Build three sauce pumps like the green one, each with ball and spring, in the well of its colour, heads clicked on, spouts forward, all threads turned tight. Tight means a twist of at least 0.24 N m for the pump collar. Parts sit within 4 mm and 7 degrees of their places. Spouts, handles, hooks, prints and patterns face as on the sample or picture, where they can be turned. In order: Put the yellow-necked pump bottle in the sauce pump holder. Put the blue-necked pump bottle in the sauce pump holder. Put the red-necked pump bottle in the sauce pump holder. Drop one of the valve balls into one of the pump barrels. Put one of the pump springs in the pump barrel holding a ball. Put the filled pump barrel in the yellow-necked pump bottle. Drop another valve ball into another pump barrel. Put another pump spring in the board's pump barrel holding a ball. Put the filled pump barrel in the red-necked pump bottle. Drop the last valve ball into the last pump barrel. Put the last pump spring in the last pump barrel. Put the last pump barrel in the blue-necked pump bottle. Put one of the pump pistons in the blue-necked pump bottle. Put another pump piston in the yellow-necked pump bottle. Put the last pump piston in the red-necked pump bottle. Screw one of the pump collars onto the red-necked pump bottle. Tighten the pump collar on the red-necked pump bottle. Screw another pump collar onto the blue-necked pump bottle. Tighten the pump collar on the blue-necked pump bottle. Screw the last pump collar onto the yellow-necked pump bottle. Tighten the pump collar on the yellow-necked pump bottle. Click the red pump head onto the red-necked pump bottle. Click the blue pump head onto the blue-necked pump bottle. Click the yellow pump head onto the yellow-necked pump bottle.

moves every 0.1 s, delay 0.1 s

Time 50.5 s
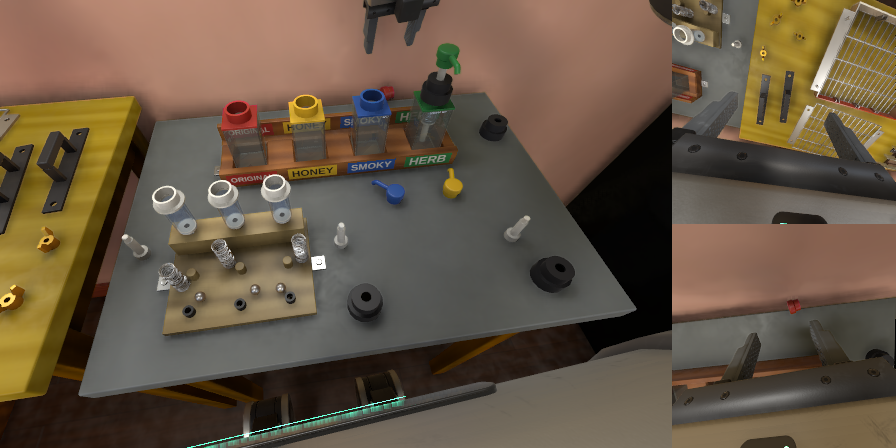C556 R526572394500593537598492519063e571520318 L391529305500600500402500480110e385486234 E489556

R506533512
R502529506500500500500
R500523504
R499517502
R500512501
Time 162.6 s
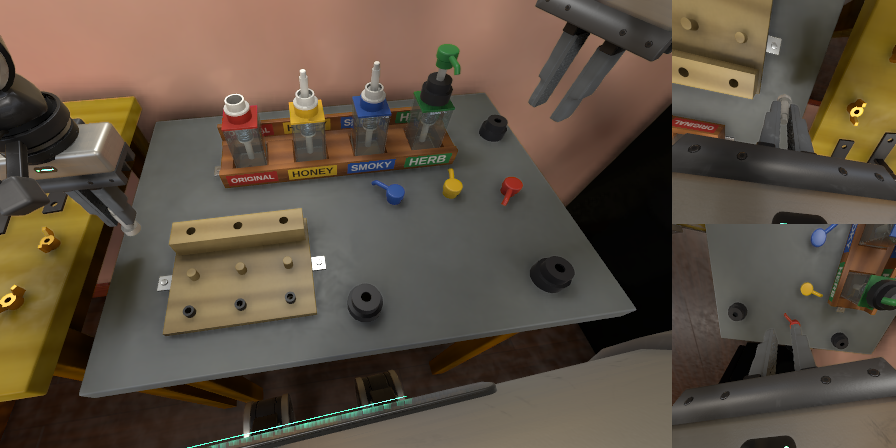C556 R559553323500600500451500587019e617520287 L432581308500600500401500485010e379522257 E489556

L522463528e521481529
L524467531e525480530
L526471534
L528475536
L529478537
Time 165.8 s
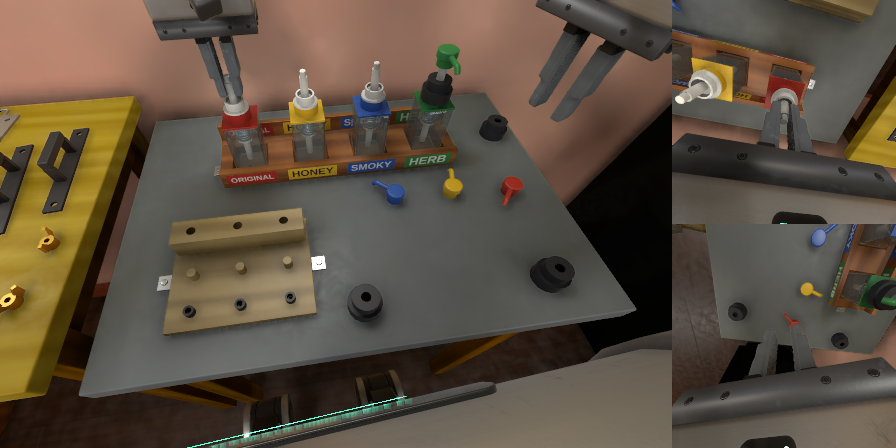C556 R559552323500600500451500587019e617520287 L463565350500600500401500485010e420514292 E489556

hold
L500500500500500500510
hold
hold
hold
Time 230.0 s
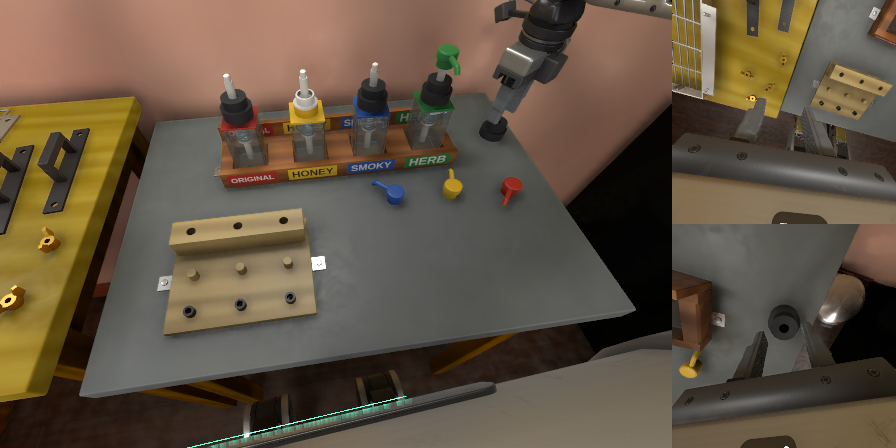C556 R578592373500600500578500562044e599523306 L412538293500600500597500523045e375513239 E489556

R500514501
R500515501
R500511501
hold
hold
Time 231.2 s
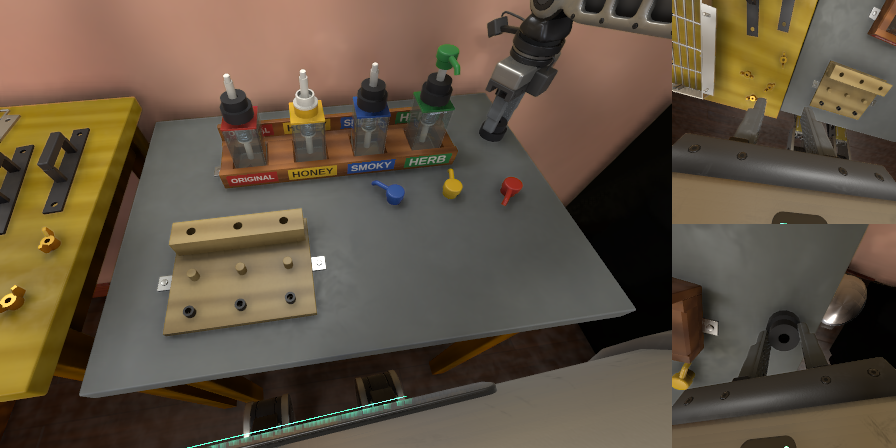C556 R578597374500600500579500562035e598526307 L412538293500600500597500523045e375513239 E489556

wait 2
R497489501500498500500
R493477503500496500500
R482467508500489500500
R471463512500481500500
R463463514500476500500e474482513
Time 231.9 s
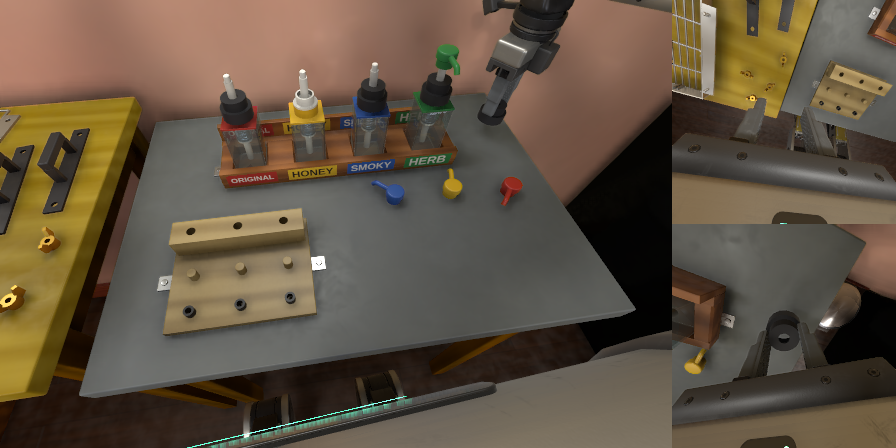C556 R571585377500600500567500574035e594521309 L412538293500600500597500523045e375513239 E489556

R460465514500473500500
R457466512500471500500
R455468509500469500500
R454470506500468500500
R453471504500467500500
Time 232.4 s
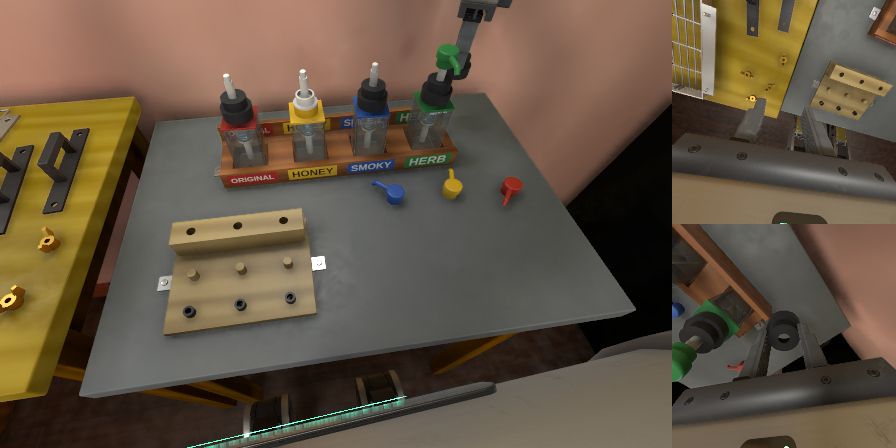C556 R548567382500600500519500598035e576514316 L412538293500600500597500523045e375513239 E489556

R452472500500465500500
R451473495500464500500
R452475490500463500500e470486501
R452476487500463501500e473486499
R453479482500463501500e479488498
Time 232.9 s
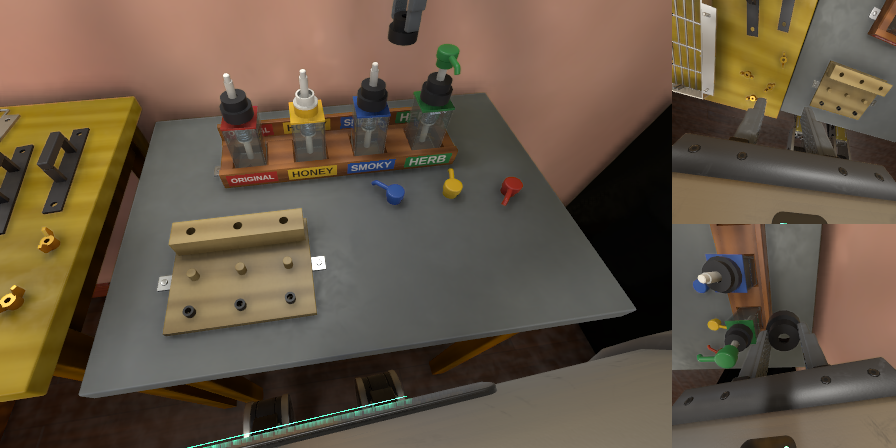C556 R524554380501600500460500592035e562509318 L412538293500600500597500523045e375513239 E489556

R454482477500463500500
R455486472500463500500
R456489468500463500500
R459496465500464500500
R463504464499467500500e492497499
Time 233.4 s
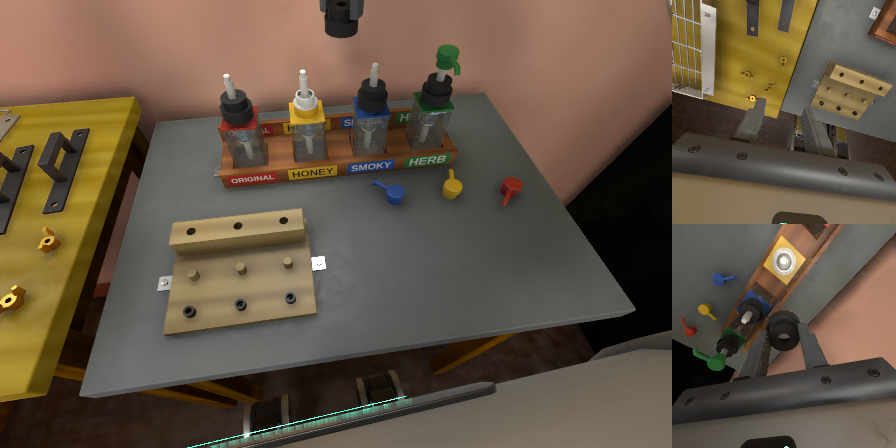C556 R500546365500600501411500545035e553505317 L412538293500600500597500523045e375513239 E489556

R472514470499475501500
R482520479500484501500
R491519490500492500500
R497514496499497500500
R499507499
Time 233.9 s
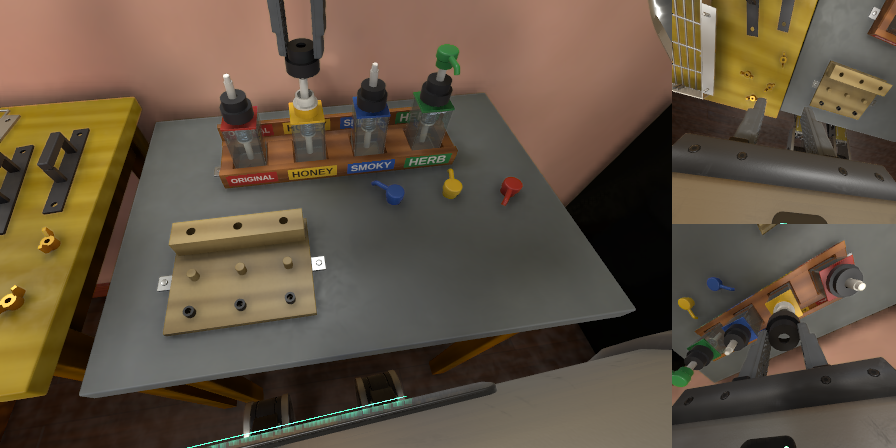C556 R489554354500600500401500512035e551506317 L412538293500600500597500523045e375513239 E489556

R501502500500500500500
R500500500
hold
R500501500
R500506500
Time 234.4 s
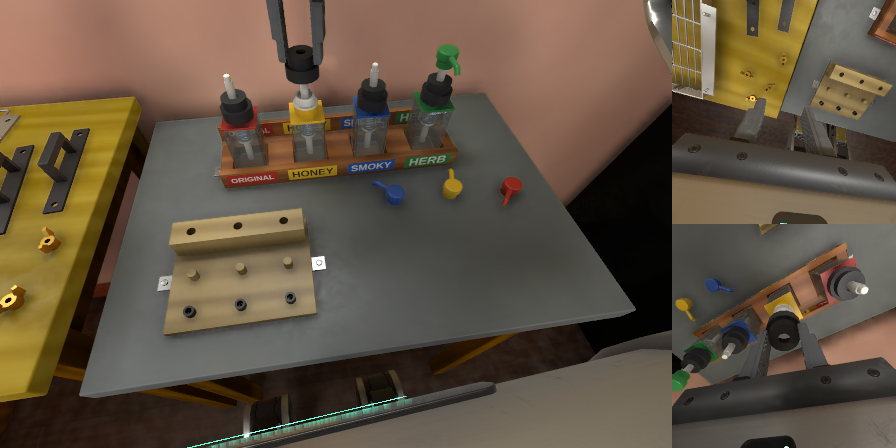C556 R489555353500600500401500512035e551507318 L412538293500600500597500523045e375513239 E489556

R500511500
R500514500
R500515500
R501512500
R501507500
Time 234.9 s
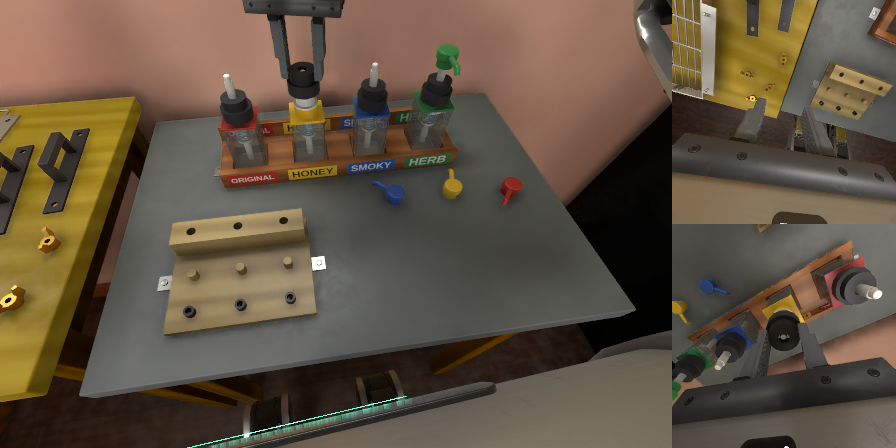C556 R489562353500600500401500512035e552511319 L412538293500600500597500523045e375513239 E489556

R500503500
hold
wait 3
R499500500
R499502499
R500504499
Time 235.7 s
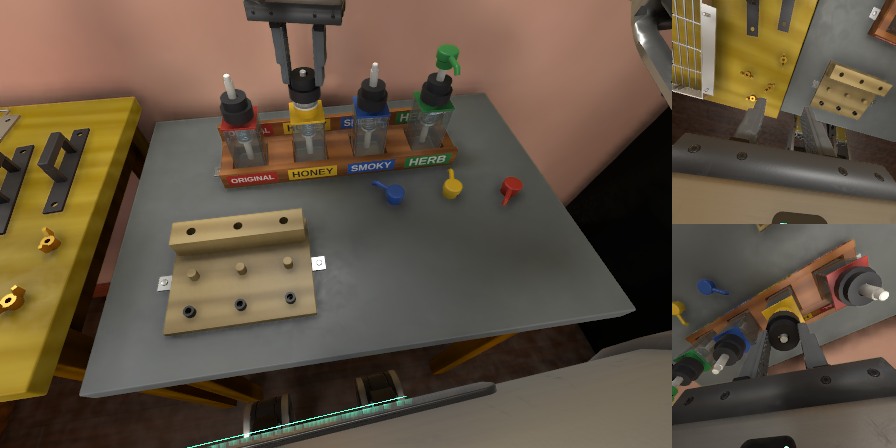C556 R489563353500600500401500512035e552511319 L412538293500600500597500523045e375513239 E489556

R500506500
R500506501
R500506501e499499500
R500505500
R500505500
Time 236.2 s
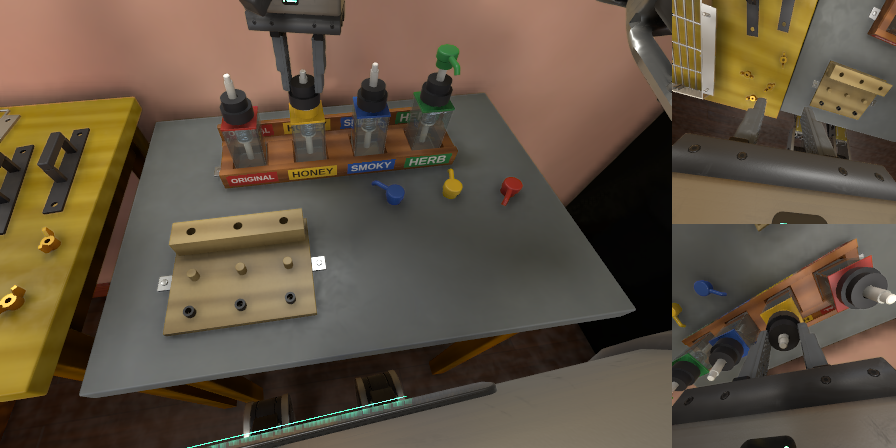C556 R489566353500600500401500512035e552512319 L412538293500600500597500523045e375513239 E489556

R501506500
R500500500
hold
hold
hold
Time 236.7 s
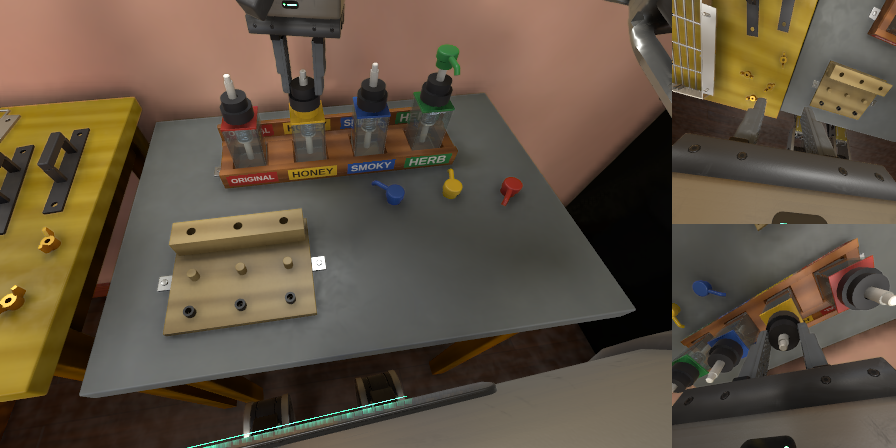C556 R489566353500600500401500512035e552512319 L412538293500600500597500523045e375513239 E489556

hold
hold
R501498500
R501497500
hold
hold
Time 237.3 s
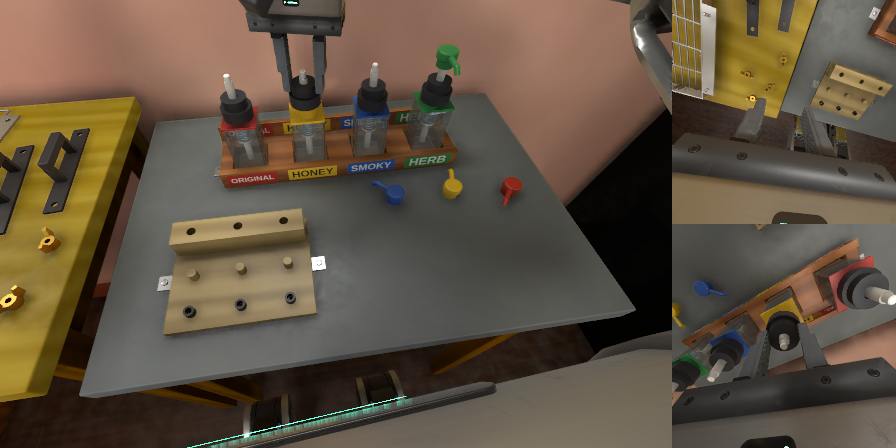C556 R489565353500600500401500512035e552512319 L412538293500600500597500523045e375513239 E489556

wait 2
R500501500500500499500
R499503500
R499504500
R500505500
R500505500
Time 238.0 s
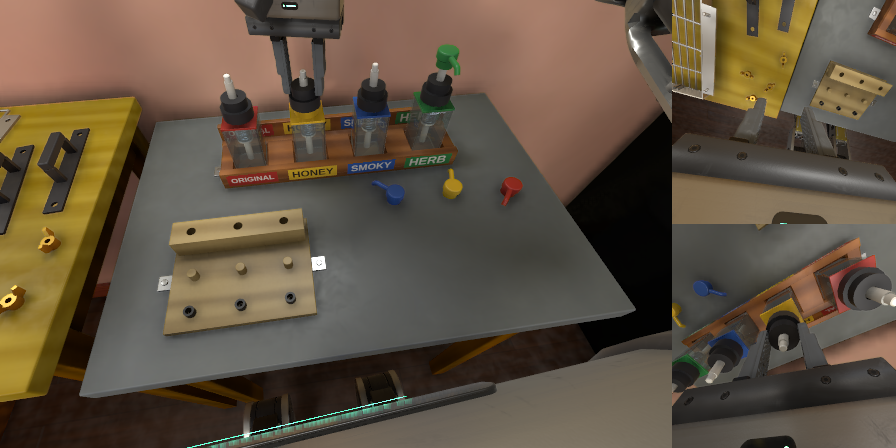C556 R489567353501600500401501512035e552512319 L412538293500600500597500523045e375513239 E489556

hold
R500501500
hold
hold
R500501500500515500500
R500501500500532500500
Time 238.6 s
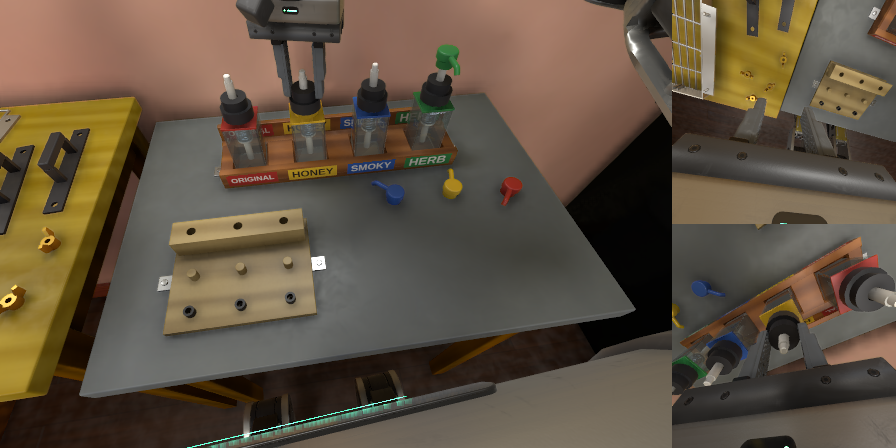C556 R489567353501600500402501520035e552513319 L412538293500600500597500523045e375513239 E489556

R500501500500543500500e500496499
R500501500500549500500
R500501500500552500500
R500501500500553500500e499495499
R500501500500553500500
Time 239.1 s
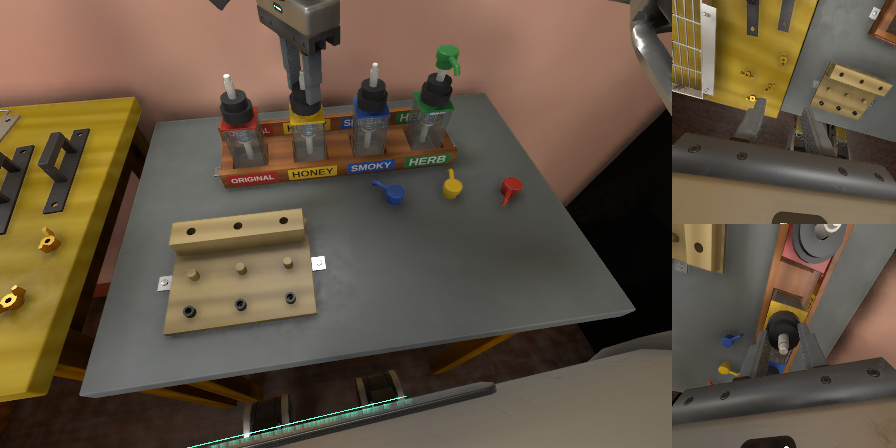C556 R489568353500600500445500584035e552512319 L412538293500600500597500523045e375513239 E489556

R500501500500553500500
R500501500500553500500e498495499
R500501500500554500500
R499501500500554500500
R500501500500553500500e498495499
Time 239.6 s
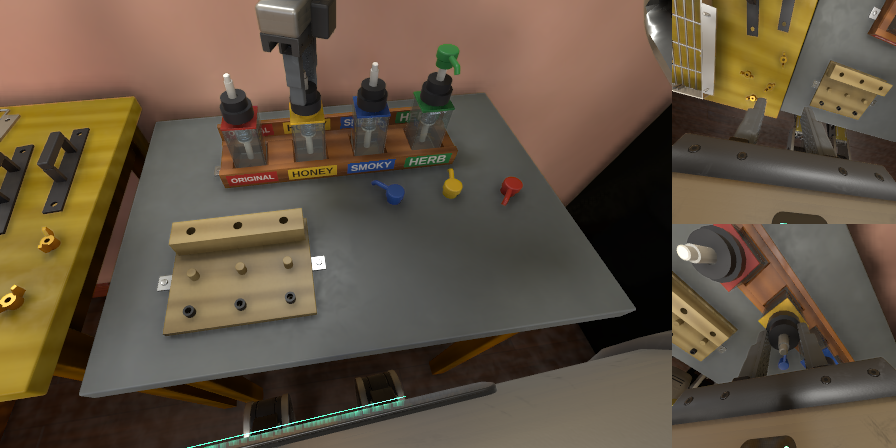C556 R489568353500600500548500588035e552508318 L412538293500600500597500523045e375513239 E489556

R500501500500553500500
R500501500500553500500e499493498
R499501500500553500500
R499501500500553500500
R499501500500553501500e499493498
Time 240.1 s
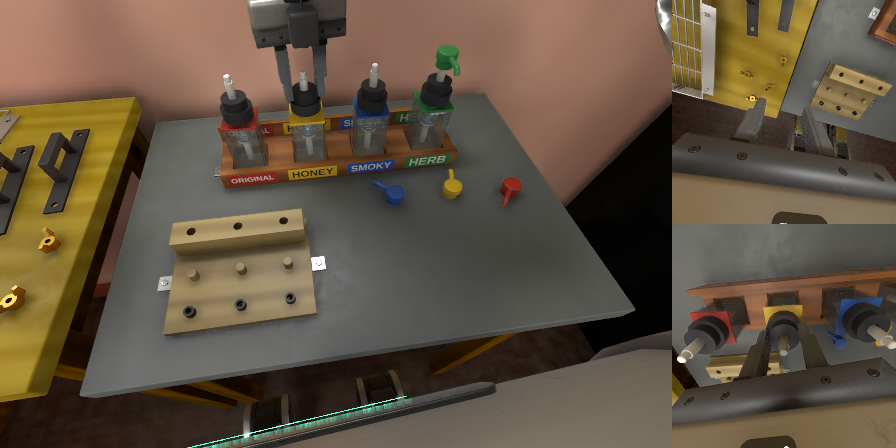C556 R489568353500600500600500509035e550506317 L412538293500600500597500523045e375513239 E489556

R500501500500553501500
R500501500500553500500
R499501500500553500500e498494497
R499501500501553500500
R500501500501553500500e497491496
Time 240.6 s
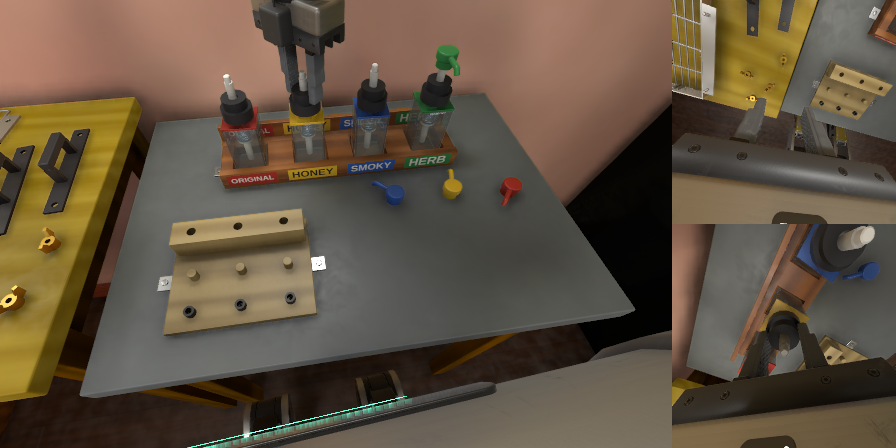C556 R489568353500600500571500429035e550503316 L412538293500600500597500523045e374513239 E489556

R500501500501553500500
R500501500501552500500
R500500500501547500500e496492497
R500500501500538500500
R500500501500522500500
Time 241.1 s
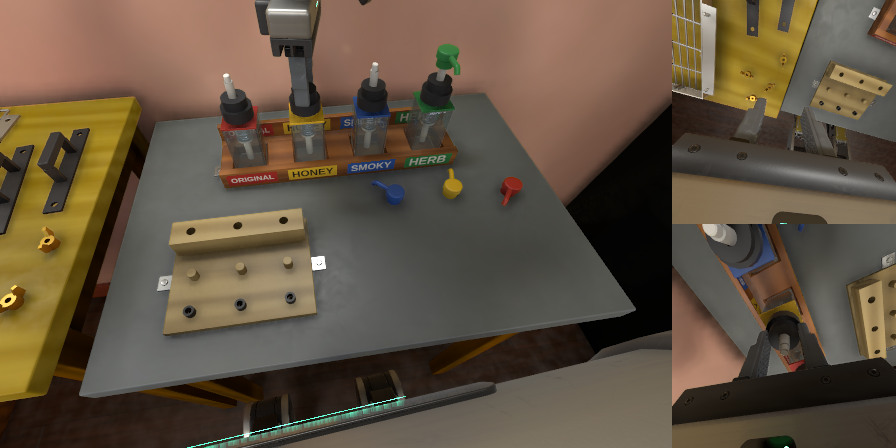C556 R489568353500600500482500402035e548498314 L412538293500600500597500523045e375513239 E489556

R500500500501508500500
R500500500501502500500
hold
hold
R500500500500484500510
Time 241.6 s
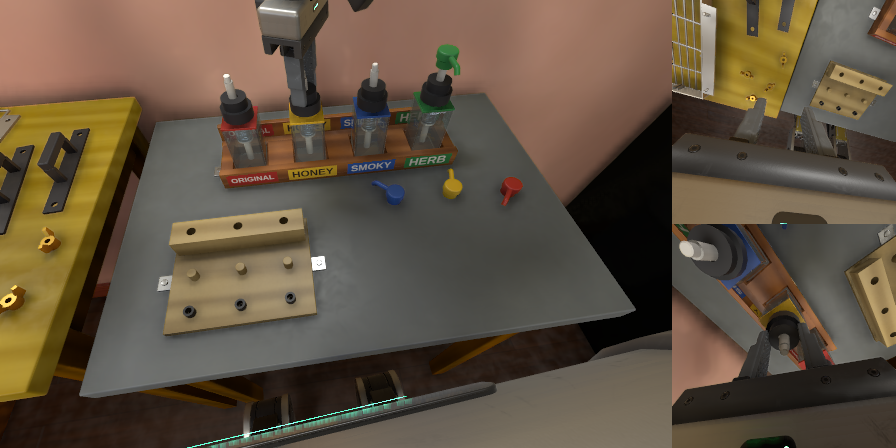C556 R489568353500600500474500403035e548498314 L412538293500600500597500523045e375513239 E489556

R500500500500467500508e502504502
R500500501500455500500
R500500500500449500500
R500500500500446500500e504507503
R500500500500445500500
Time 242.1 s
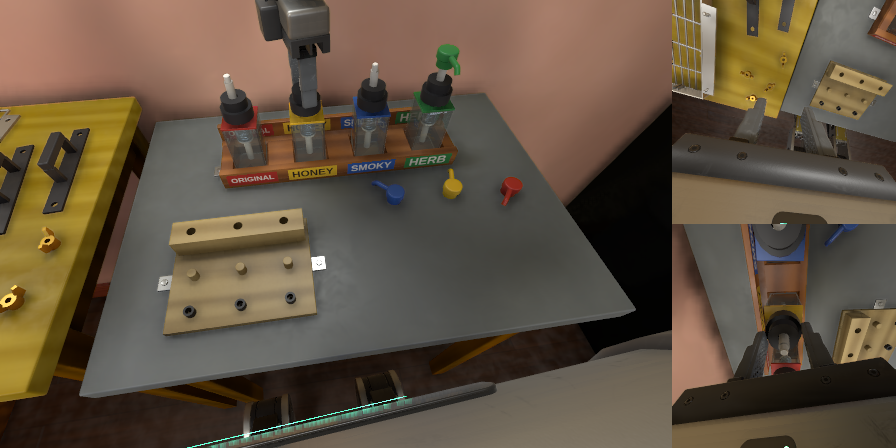C556 R489568353500600500552500414043e550501316 L412538293500600500597500523045e375513239 E489556

R500500500500445500500
R500501500500445500500e502506502
R500500500500445500500
R499500499500444500500
R500500500500445500500e501507503
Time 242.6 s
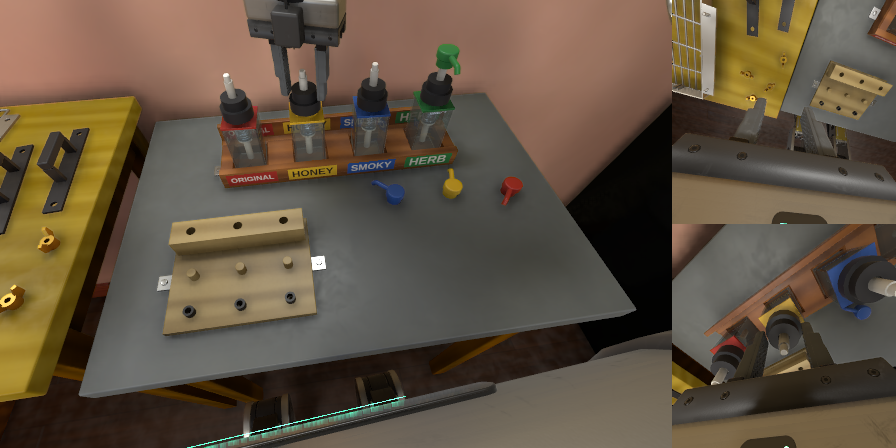C556 R489568353500600500599500489043e551504317 L412538293500600500597500523045e375513239 E489556

R500500500500445500500
R500500500500445500500e500505502
R500500500500445499500
R500500500500445499500
R500501500499445500500e500505501
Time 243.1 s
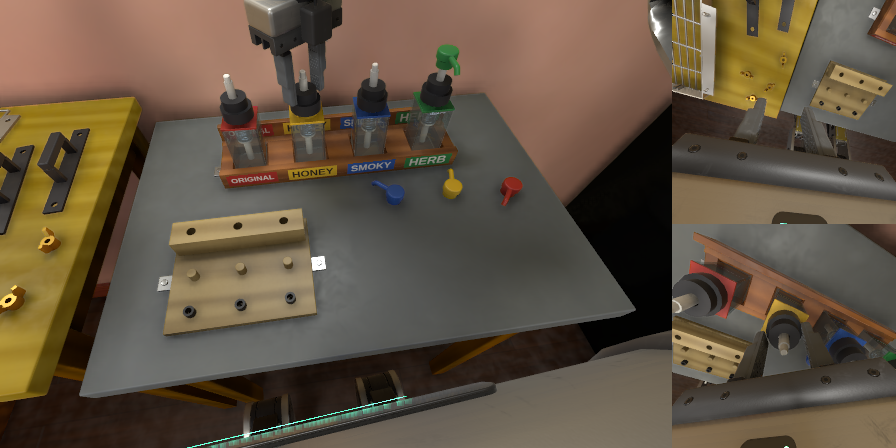C556 R489568353500600500562500579043e551508318 L412538293500600500597500523045e375513239 E489556

R501500501499445500500
R500500500500445500500
R500500499500445500500e501504501
R500500500500445500500
R500499500500445500500
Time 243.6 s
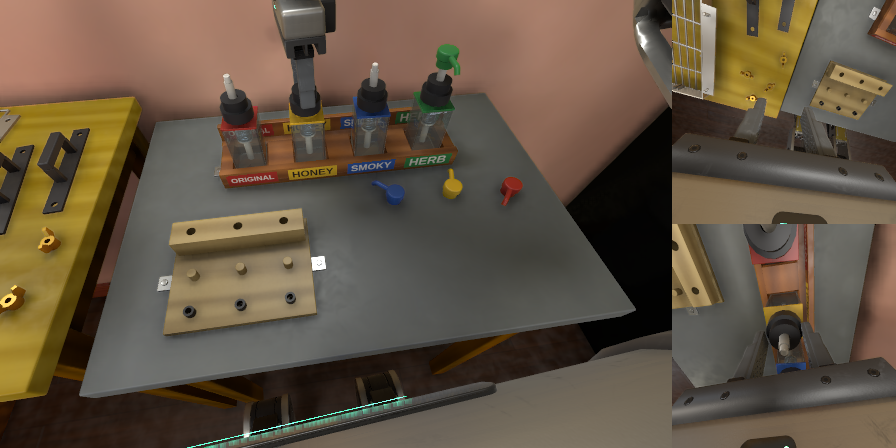C556 R489568353501600499466501594043e552511319 L412538293500600500597500523045e375513239 E489556

R500500500500445500500e500503501
R500500500500445500500
R500500501500445500500
R500501500500445500500e502502500
R500500500500445500500
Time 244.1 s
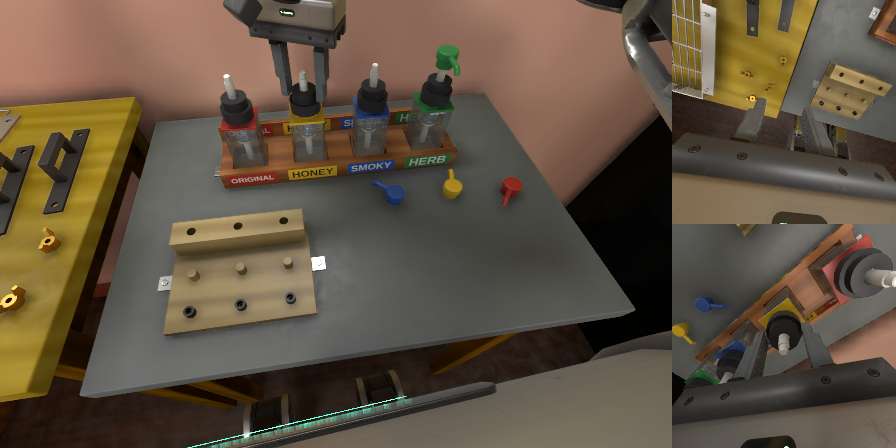C556 R489568353501600500402501520043e552513319 L412538293500600500597500523045e375513239 E489556

R500500500500444500500
R500500500500446500500e500503501
R500500500500452500500
R500499500500460500500
R500500500500476500500
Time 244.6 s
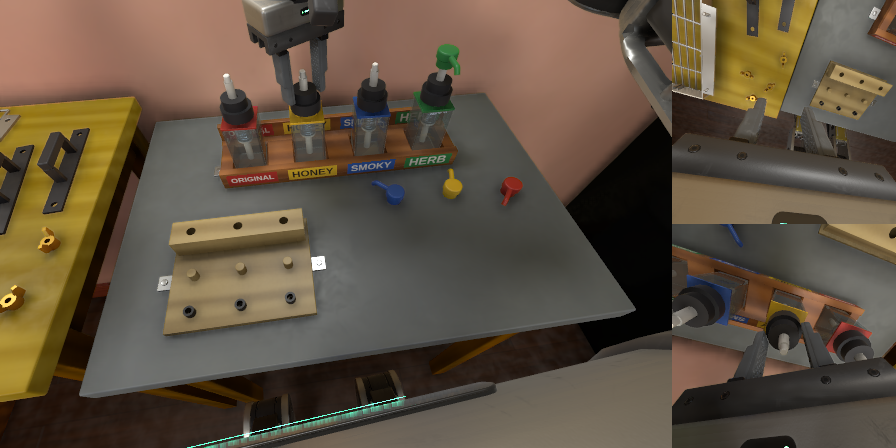C556 R489568353500600501431501428043e553515320 L412538293500600500597500523045e375513239 E489556

hold
hold
hold
R500500500500500500487
hold
hold
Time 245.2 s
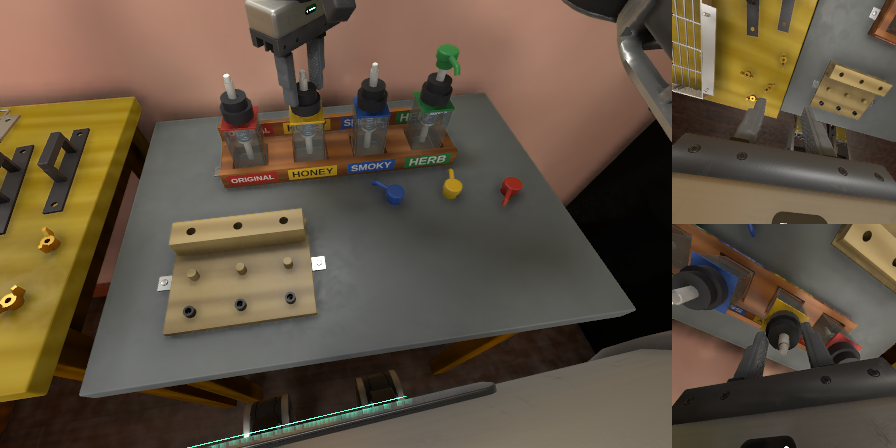C556 R489568353500600501437501423036e553515320 L412538293500600500597500523045e375513239 E489556

hold
R500500500500500500494
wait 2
R500500500500516500500
R500500500500533500500e500496499
R500501500500545500500
R500501500500551500500
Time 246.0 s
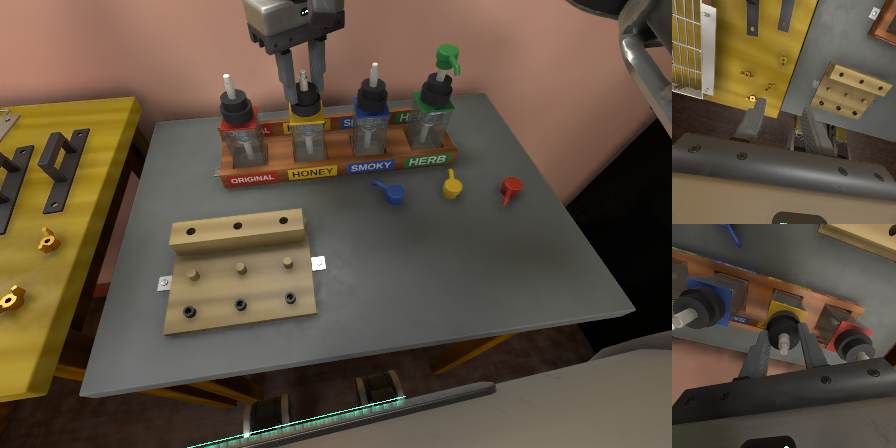C556 R489568353501600501411501454035e552514319 L412538293500600500597500523045e375513239 E489556

R500501500500554500500e499496499
R500501500500555500500
R500501500500555500500
R500501500500555500500e499495499
R500501500500555500500
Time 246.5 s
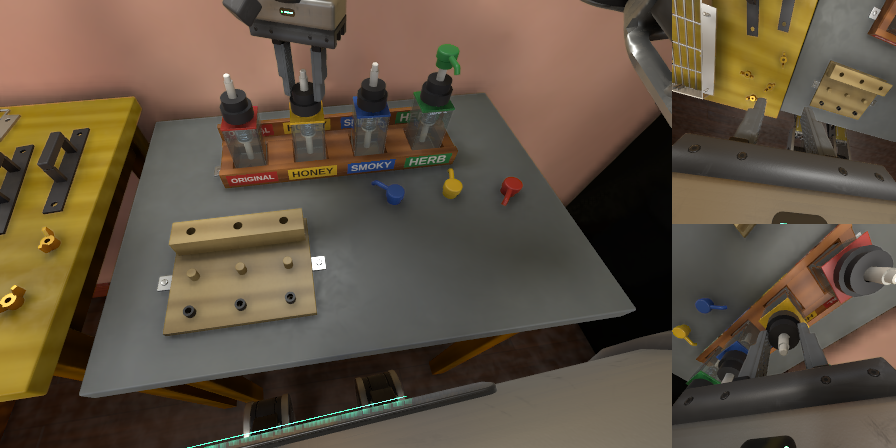C556 R489568353501600500414501550035e552512319 L412538293500600500597500523045e375513239 E489556

R500501500500556500500
R500501500500556500500e499495499
R499501500500555500500
R499501499500555500500
R500501499500555500500e499495499
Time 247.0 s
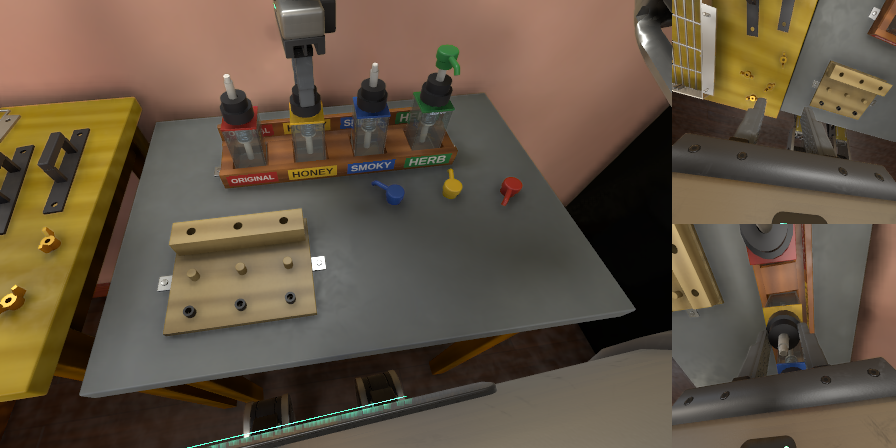C556 R489568353500600499487501599035e552511319 L412538293500600500597500523045e375513239 E489556

R500501500500555500500
R500501500500555500500
R500501500500555500500e499494499
R500501500500555500500
R499501500500555500500
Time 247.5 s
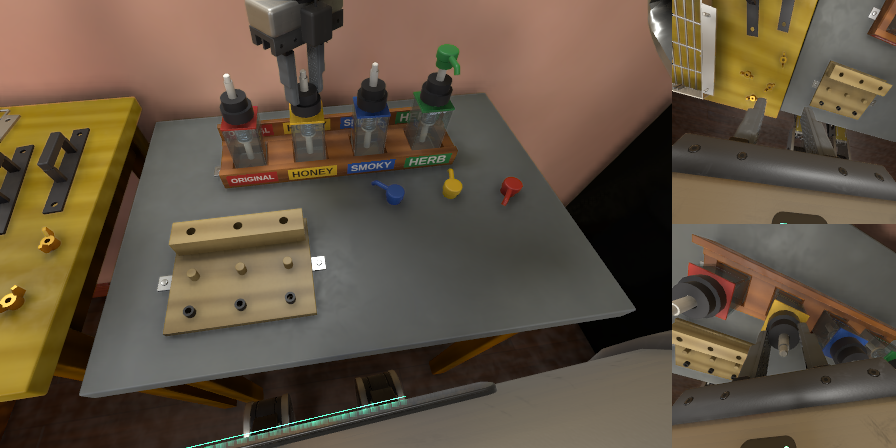C556 R489568353500600500578501563035e552508318 L412538293500600500597500523045e375513239 E489556

R499501499500555500500e498494498
R500501499500555500500
R500501500500555500500
R500501500500555500500e497493498
R500501500500555500500
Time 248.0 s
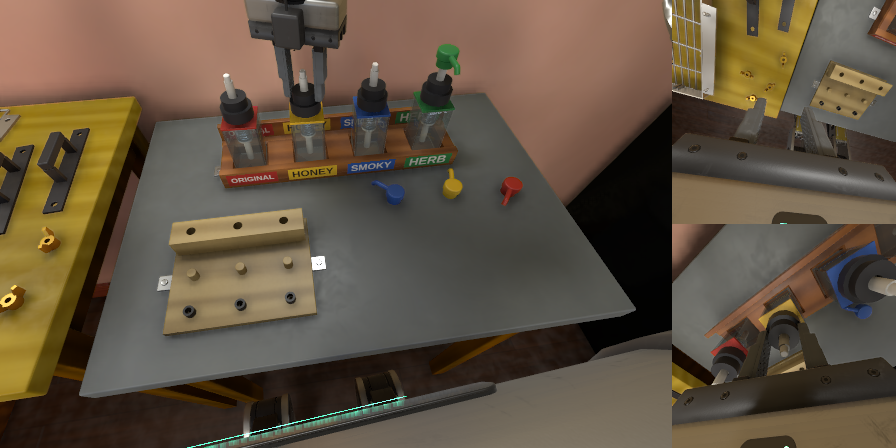C556 R489568353499600500595501467035e551505317 L412538293500600500597500523045e375513239 E489556

R499501500500555500500e496491497
R499501500500555500500
R499501500500555500500
R500501500500554500500e496492496
R500501500500548500500
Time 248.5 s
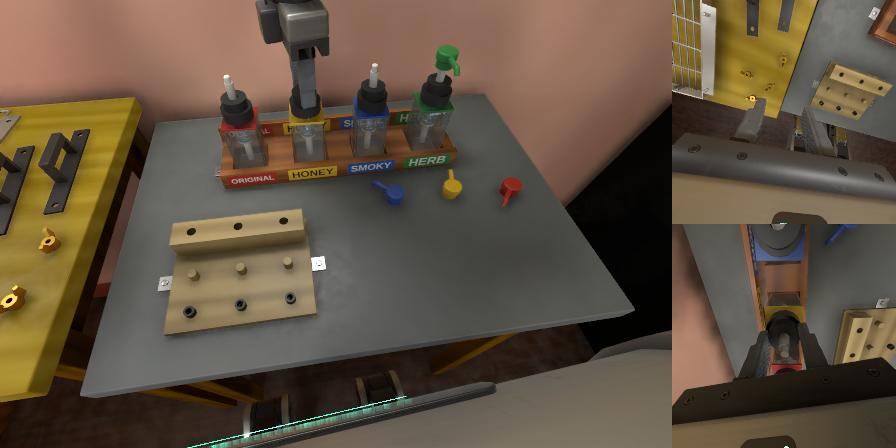C556 R489569353500600501513501401035e549500315 L412538293500600500597500523045e374513239 E489556

R500501500500540500500
R500501500500524500500
hold
hold
hold
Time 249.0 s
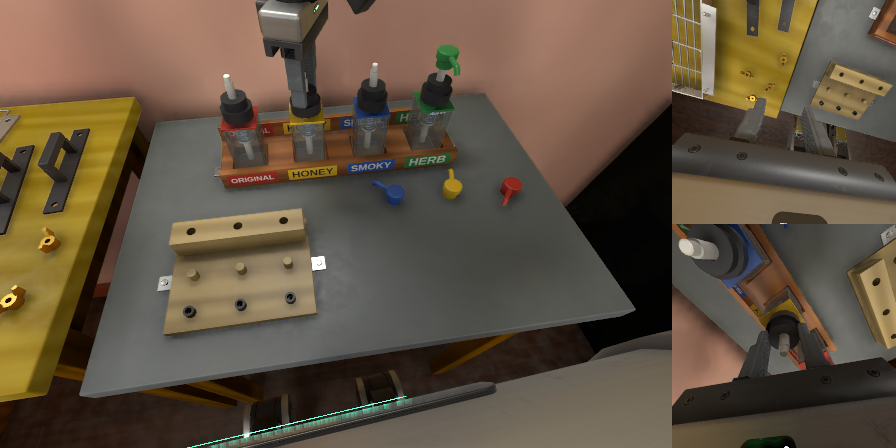C556 R489569353500600501475501403035e548499315 L412538293500600500597500523045e375513239 E489556

R499501500500484500510
R499501500500467500508e502504502
R500501500499455500500
R500501500500448500500
R500501499500445500500e504507503
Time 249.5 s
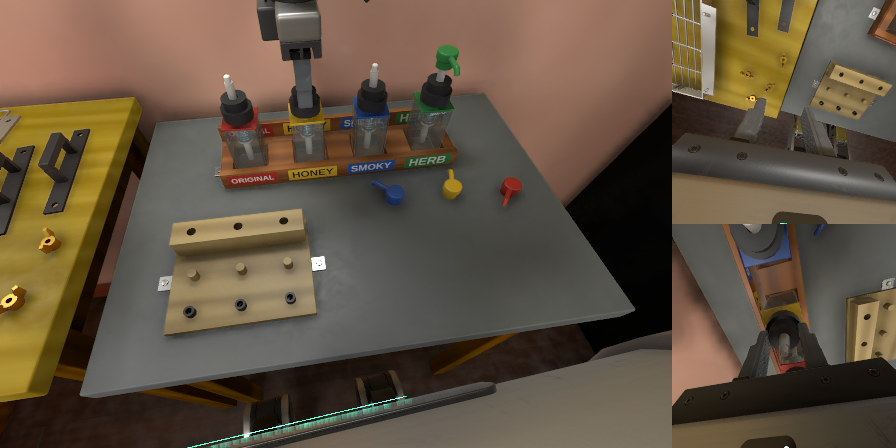C556 R489569353500600501534501406043e549501316 L412538293500600500597500523045e375513239 E489556

R500500500500444500500
R500499500500445500500
R501500500500445500500e502507503
R500500500499445500500
R500499500500445500500
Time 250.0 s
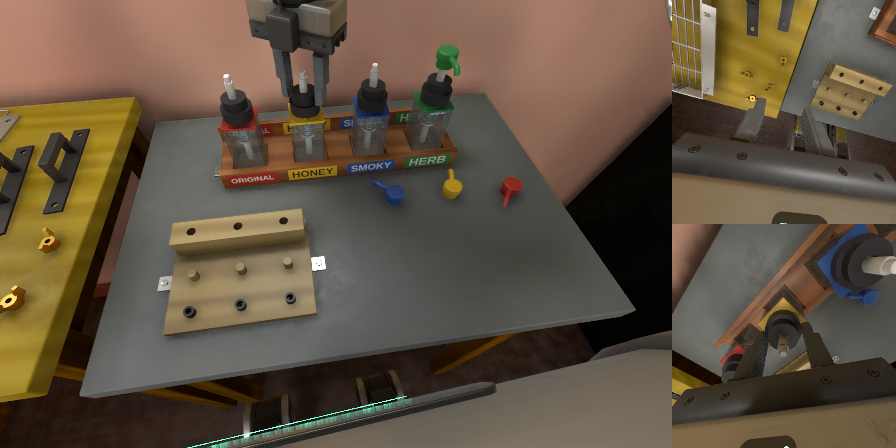C556 R489569353499600500595501470043e551504317 L412538293500600500597500523045e374513239 E489556

R500500501500446500500e500506502
R501500500500446500500
R500500500500445500500
R500500500500446500500e500504501
R500500500500452499500
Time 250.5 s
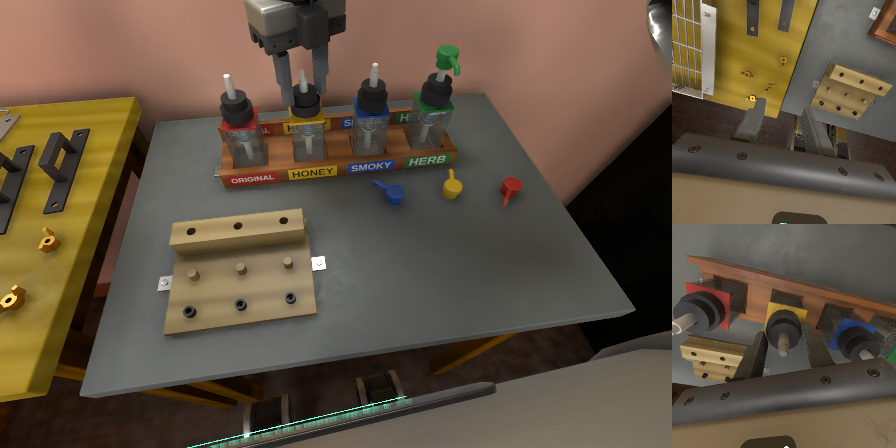C556 R489569353499600499576501565043e552508318 L412538293500600500597500523045e375513239 E489556

R500499500500460500500
R500500500500477500500
R500501500500492500500
hold
hold
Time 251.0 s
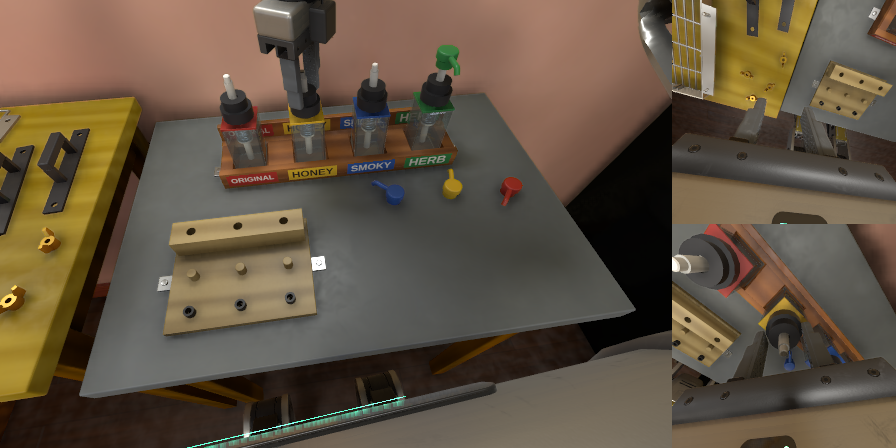C556 R489569353500600499538501592043e552510318 L412538293500600500597500523045e375513239 E489556

R500500500500500500487
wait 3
R500500500500500500494
hold
hold
R500500500500514500500
R500500500500529500500e499495499
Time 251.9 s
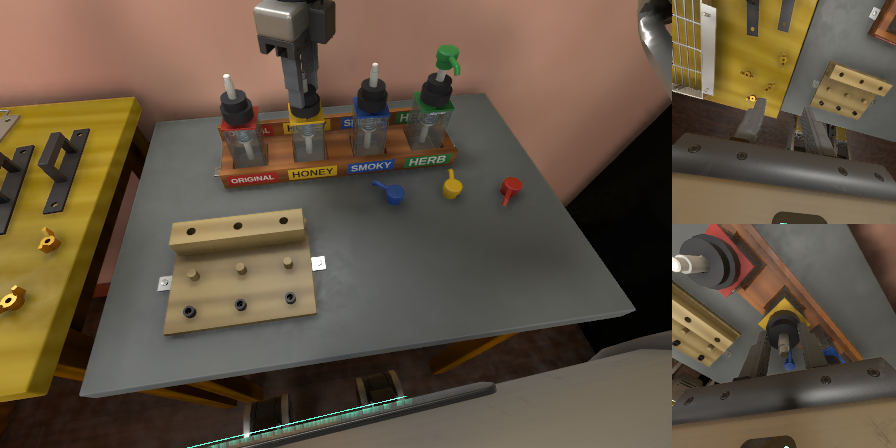C556 R489569353500600499538501592035e551510318 L412538293500600500597500523045e375513239 E489556

R500500500501540500500
R500500500501546500500
R500500501500548500500e499494498
R500500501500549500500
R500500500500549500500
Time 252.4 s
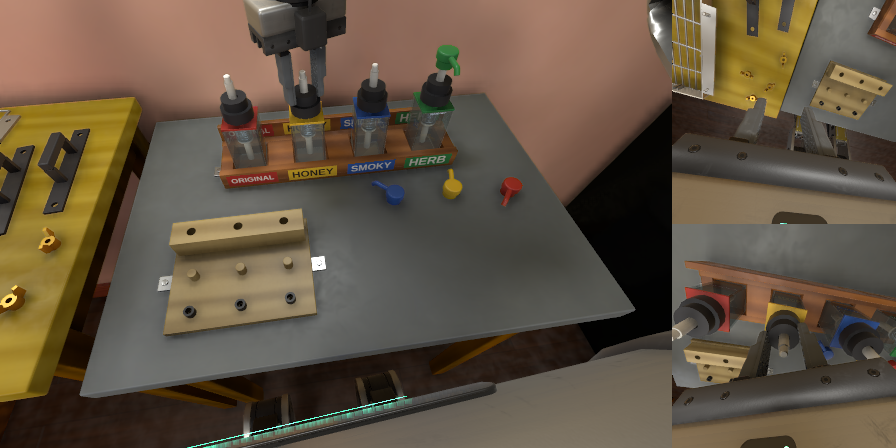C556 R489569353499600499593501536035e551507318 L412538293500600500597500523045e375513239 E489556

R500500500500549500500e499494498
R500500500500549500500
R500500500500549499500
R500500500500549499500e497492497
R500500500500548500500
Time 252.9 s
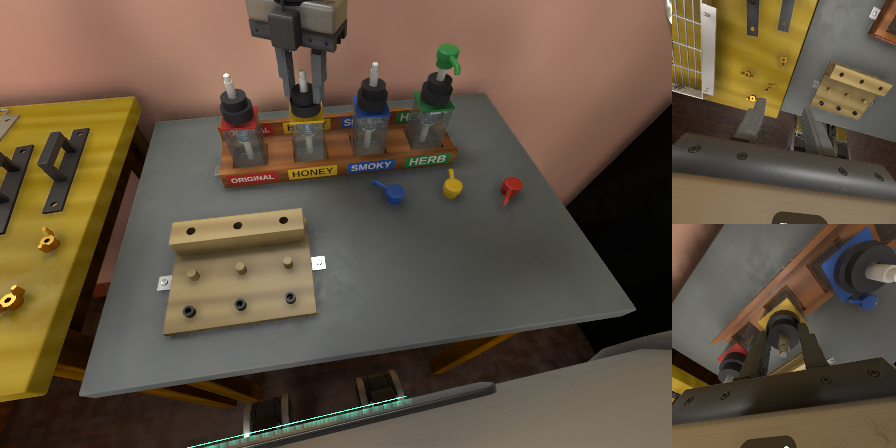C556 R489569353499600500586501450035e550503317 L412538293500600500597500523045e375513239 E489556

R500500500500543500500
R500500500500537500500
R500500501500526501500
hold
hold
